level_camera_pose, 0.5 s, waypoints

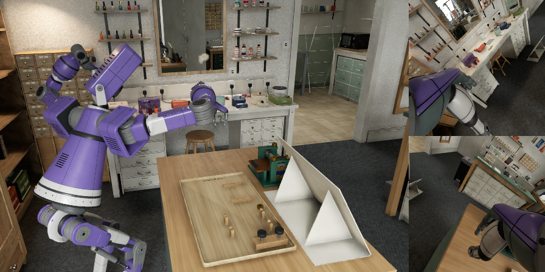R 71 553 1532, -1 100 0, 99 1 11, 15, tips 15 26 124, 15 68 126, 6 43 74, -10 41 66. L -635 374 1770, 0 100 0, -22 0 -98, 96, tips 15 12 123, 21 -106 124, 4 -106 125, -13 -107 122. Base. Camera 1580, -1 37 93, 100 2 0
R518638633499600500599501511015t500500500i500500500m500500500r500500500 L341594692500600500478500402096t500500500i500500500m500500500r500500500 B500500500

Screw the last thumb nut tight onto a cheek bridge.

R517638633 L341594693500600500478500402096 B488475520
